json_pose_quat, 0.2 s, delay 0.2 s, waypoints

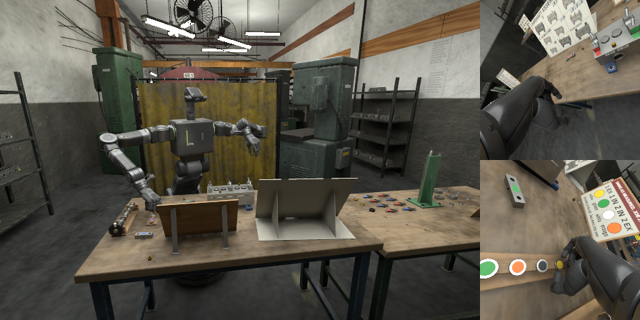R 435 -405 14, 6 -8 -99, 82 58 0, 20, tips 17 22 106, 17 71 107, 6 44 75, -10 40 67, -21 39 60. L 401 270 228, 0 17 -99, -100 0 0, 25, tips 15 -19 125, 15 -74 126, 7 -44 74, -10 -40 66, -22 -39 60. Base. Camera 1598 -623 590, -81 53 -26, 55 84 -1
{"right": {"position": [0.435, -0.405, 0.014], "rotation": [0.046, 0.460, 0.886, -0.023], "gripper": 0.020, "thumb": [0.017, 0.022, 0.106], "index": [0.017, 0.071, 0.107], "middle": [0.006, 0.044, 0.075], "ring": [-0.010, 0.040, 0.067], "little": [-0.021, 0.039, 0.060]}, "left": {"position": [0.401, 0.270, 0.228], "rotation": [0.061, -0.703, 0.706, 0.058], "gripper": 0.025, "thumb": [0.015, -0.019, 0.125], "index": [0.015, -0.074, 0.126], "middle": [0.007, -0.044, 0.074], "ring": [-0.010, -0.040, 0.066], "little": [-0.022, -0.039, 0.060]}, "base": [0.000, 0.000, 0.000]}

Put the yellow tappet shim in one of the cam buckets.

{"right": {"position": [0.435, -0.405, 0.015], "rotation": [0.047, 0.464, 0.884, -0.023], "gripper": 0.013, "thumb": [0.018, 0.027, 0.106], "index": [0.018, 0.066, 0.107], "ring": [-0.010, 0.039, 0.066]}, "left": {"position": [0.402, 0.270, 0.227], "rotation": [0.063, -0.699, 0.710, 0.057], "ring": [-0.010, -0.041, 0.066], "little": [-0.021, -0.039, 0.060]}, "base": [-0.001, 0.001, 0.000]}
